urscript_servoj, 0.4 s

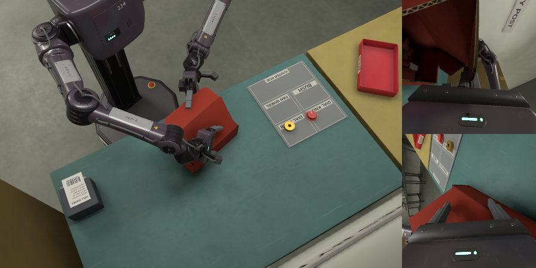R joints 94 18 -114 54 -35 48 -52, 651 -4 893, -2 71 -71, 35 -66 -67, 90. L joints 80 49 -124 119 46 -11 -32, 512 -9 983, 66 -75 8, -13 0 99, 3. Torso joints 657. Base. Camera 989 -393 2078, -31 28 -91, 70 71 -2
servoj([1.6435, 0.3178, -1.9828, 0.9476, -0.6124, 0.8372, -0.8992]) # right
rq_move(47) # right
servoj([1.3956, 0.8622, -2.1559, 2.0751, 0.7975, -0.2003, -0.5614]) # left
rq_move(249) # left
set_torso([0.657])
set_base([0.000, 0.000, 0.0000])

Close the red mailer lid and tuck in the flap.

servoj([1.6358, 0.3148, -1.9849, 0.9411, -0.6095, 0.8394, -0.9004]) # right
servoj([1.2409, 0.7438, -2.1566, 1.8650, 1.0437, 0.0047, -0.7798]) # left
set_torso([0.662])
set_base([0.000, 0.000, -0.0002])
